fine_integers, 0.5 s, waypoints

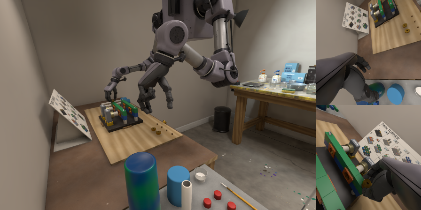R 399 -406 142, -1 0 -100, 92 39 -1, 21, tips 14 29 124, 22 66 125, 5 64 125, -12 42 57, -27 39 52. L 450 343 298, 4 37 -93, -52 80 30, 65, tips 15 -7 125, 24 -86 125, 5 -87 125, -11 -40 66, -27 -37 60. Base. Camera 697 741 466, -50 -81 -32, -84 54 -5
39905,-40630,14204,-17374,-26073,143,2117,1439,2888,12398,2214,6574,12537,500,6436,12491,-1167,4188,5655,-2742,3873,5204,44979,34263,29788,-7858,28437,5356,6473,1515,-715,12459,2410,-8648,12534,500,-8726,12509,-1132,-4029,6600,-2701,-3747,5955,0,0,0

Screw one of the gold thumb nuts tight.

39886,-40524,14193,-28379,-13501,-29,617,1761,4290,11994,2113,5674,12337,500,5805,12263,-1156,4205,5627,-2742,3973,5104,44989,34281,29775,-7853,28428,5372,6479,1526,-715,12449,2446,-8632,12559,500,-8785,12517,-1127,-4026,6531,-2707,-3721,5976,-11,17,-2
